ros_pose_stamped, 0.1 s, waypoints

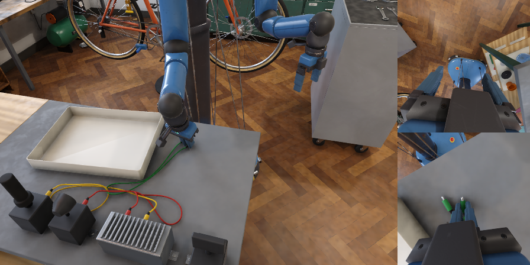R 324 -361 876, -11 29 -95, 94 35 0, 11. L 446 115 982, 0 0 -100, 0 -100 0, 94. Base. Camera 914 -737 1573, -59 43 -68, 61 79 -4
right_pose: {position: {x: 0.3241, y: -0.3609, z: 0.8757}, orientation: {x: -0.564, y: -0.811, z: -0.089, w: 0.128}}
right_gripper: {position: 0.0108}
left_pose: {position: {x: 0.4464, y: 0.1145, z: 0.9819}, orientation: {x: -1.000, y: 0.000, z: 0.000, w: 0.000}}
left_gripper: {position: 0.0940}
base: {forward: 0.0000, left: 0.0000, turn_left: 0.000}

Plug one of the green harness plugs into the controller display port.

right_pose: {position: {x: 0.3239, y: -0.3605, z: 0.8755}, orientation: {x: -0.564, y: -0.811, z: -0.088, w: 0.127}}
right_gripper: {position: 0.0000}
left_pose: {position: {x: 0.4465, y: 0.1144, z: 0.9817}, orientation: {x: -1.000, y: 0.000, z: 0.000, w: 0.000}}
base: {forward: 0.0001, left: -0.0002, turn_left: 0.000}
